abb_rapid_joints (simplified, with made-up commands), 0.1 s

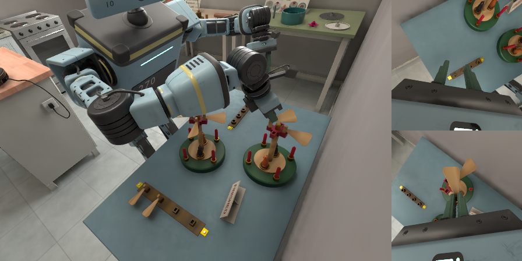R joints 121 19 -86 79 -89 71 11, 616 -11 289, 29 36 -89, 77 -64 -1, 6. L joints 72 69 -32 124 -95 88 6, 455 312 242, 32 -27 -91, -65 -76 0, 36. Torso joints 431. Base. Camera 740 -487 700, -48 53 -70, 80 59 -10
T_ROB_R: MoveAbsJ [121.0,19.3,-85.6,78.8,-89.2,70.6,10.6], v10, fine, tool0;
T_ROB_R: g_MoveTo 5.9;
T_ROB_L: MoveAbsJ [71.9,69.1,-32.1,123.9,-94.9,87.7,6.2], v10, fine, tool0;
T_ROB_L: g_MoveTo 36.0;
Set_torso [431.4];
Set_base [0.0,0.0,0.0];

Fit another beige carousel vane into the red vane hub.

T_ROB_R: MoveAbsJ [120.4,15.6,-83.4,72.4,-85.4,71.7,-2.3], v300, fine, tool0;
T_ROB_R: g_MoveTo 0.0;
T_ROB_L: MoveAbsJ [71.9,69.1,-32.1,123.9,-94.9,87.6,6.2], v10, fine, tool0;
